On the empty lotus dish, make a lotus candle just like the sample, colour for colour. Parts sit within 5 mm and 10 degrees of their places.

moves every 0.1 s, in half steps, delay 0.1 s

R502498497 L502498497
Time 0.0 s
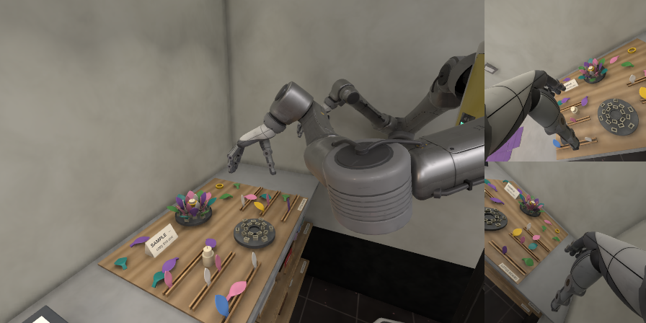C522 R582578525500600500404500527104t509490633i525612635m507613635r489613631e681575516 L508572419500600500596500473104t509510633i525388635m507387635r489387631e544537324

Li499500500m500502500
Li497500500m499521498r499511501
Li494500500m498547484r499545493
Li493500500m500557458r500563468
Lm501539455r501551444
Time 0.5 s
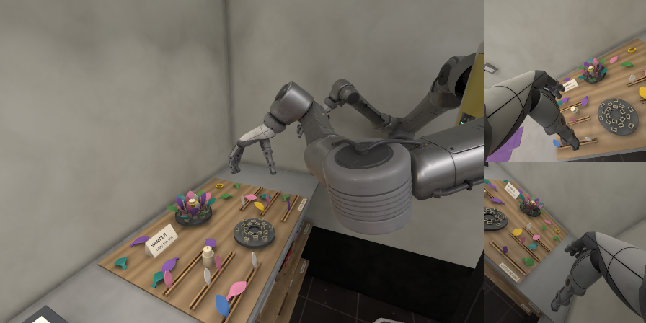C522 R582579525500600500404500527104t509490633i525612635m507613635r489613631e681575516 L508572419500600500596500473087t509510633i520388635m505426625r487421628e544537324

Lm502516469r502522451
Lr501504475
Lm500501493r500500492
Lm500500495r500500498
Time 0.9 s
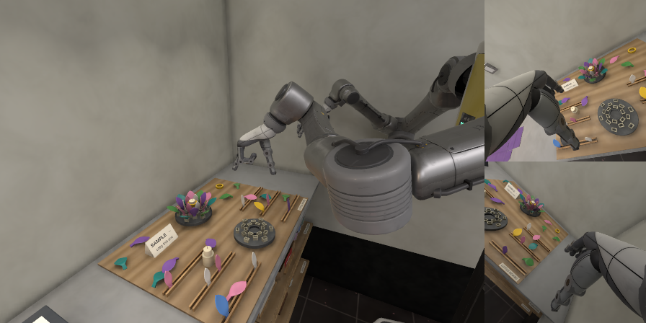C522 R582579525500600500404500527104t509490633i525612635m507613635r489613631e681575516 L508572419500600500596500473073t509510633i517389635m507453585r489457573e544537324

Ri499500500m500498500
Ri497500500m499479498r500489501
Ri494500500m498453484r499455493
Ri493500499m500443458r499437468
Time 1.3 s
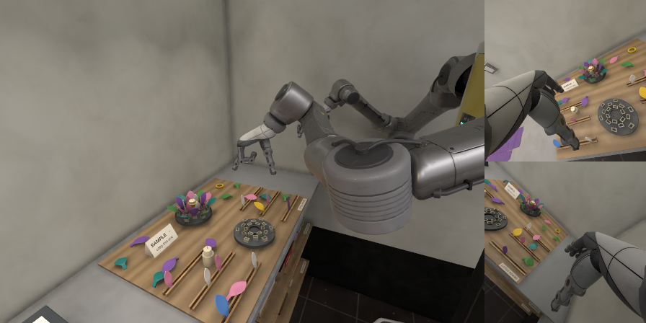C522 R582579525500600500404500527099t509490633i523612635m506597634r489604632e681575516 L508572419500600500596500473073t509510633i517389635m507453580r489457571e544537324

Rm501461455r500449443
Rm502484469r500478451
Rr501496479
Rm500499493r501500494
